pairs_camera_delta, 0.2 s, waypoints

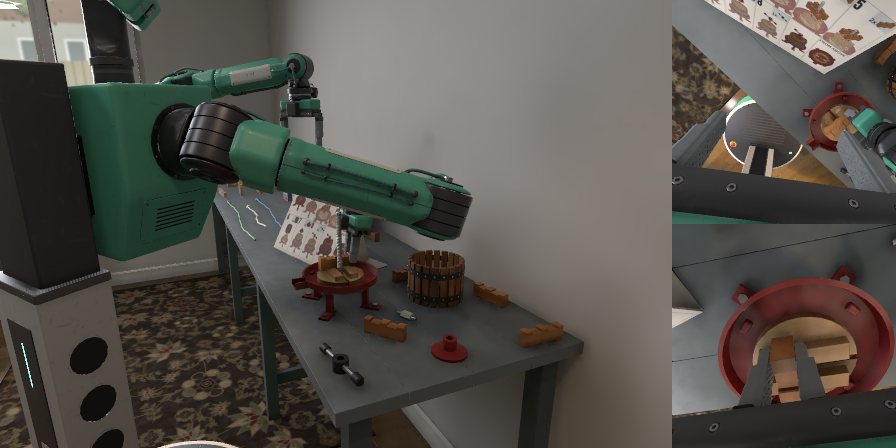R 39 88 1158, -11 97 21, 37 24 -90, 21. L -99 -238 1254, 2 96 26, 84 12 -53, 110. Base. Camera 512, -3 -96 -27

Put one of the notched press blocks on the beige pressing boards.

R: position x=+0 y=+1 z=+0 rotation rx=-0.2 ry=+0.0 rz=+0.0 grip=-21 | L: position x=+0 y=+0 z=+0 rotation rx=+0.0 ry=+0.0 rz=-0.1 | base forward=+0 left=+0 turn_left=+0.0
